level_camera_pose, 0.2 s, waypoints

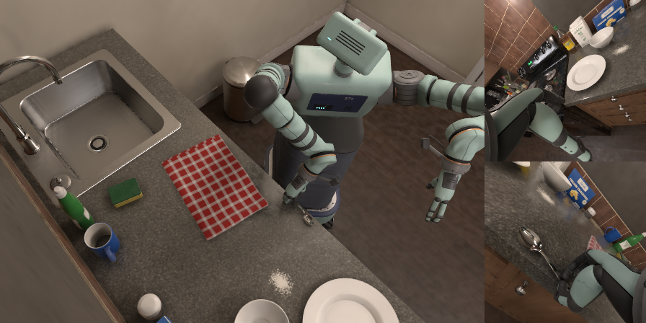R 186 1161 551, -1 100 1, -82 0 -57, 0, tips 15 29 90, 16 45 91, 6 37 57. L 521 935 440, 0 100 0, 22 0 97, 81, tips 13 10 103, 18 -89 104, 3 -89 105. Camera 1159, 2 86 51, 100 -2 0
R547790388499600501418500443000t500500500i500500500m500500500 L630734360500600500522500597081t500500500i500500500m500500500

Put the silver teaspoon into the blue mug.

R546788387493600503420496440000t501504498i500496498
